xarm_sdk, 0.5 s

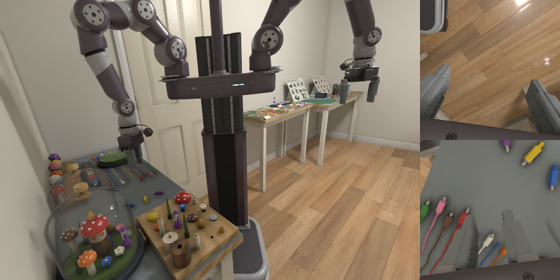R 227 -344 896, -1 -1 -100, 100 -8 -1, 32. L 68 546 1057, 0 0 -100, 0 100 0, 94. Base. Camera 879 25 1199, -94 -10 -32, -8 99 -8
right.set_servo_cartesian([226.7, -344.1, 895.6, -179.5, 0.4, 85.1])
right.set_gripper_position(289)
left.set_servo_cartesian([67.8, 546.3, 1057.2, -180.0, -0.1, 180.0])
left.set_gripper_position(850)
base.move(0.0, 0.0, 0.0)

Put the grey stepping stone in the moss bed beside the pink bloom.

right.set_servo_cartesian([310.8, -241.4, 897.8, -180.3, -0.1, 81.3])
left.set_servo_cartesian([68.1, 546.9, 1056.8, -179.9, 0.0, 180.0])
